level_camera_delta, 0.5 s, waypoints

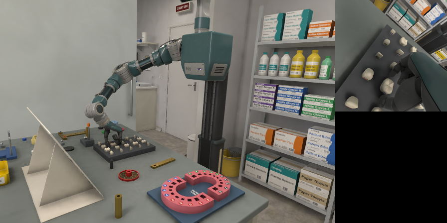R -271 419 1079, 1 100 -1, 77 0 64, 27, tips 15 17 124, 15 76 125, 6 44 74, -10 40 66, -22 39 60. Base. Camera 459, 1 21 98, 100 -4 0

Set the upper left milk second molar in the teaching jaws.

R499501499499501501486t500512500i500489500m500500499r500500499l501500501 B500500500
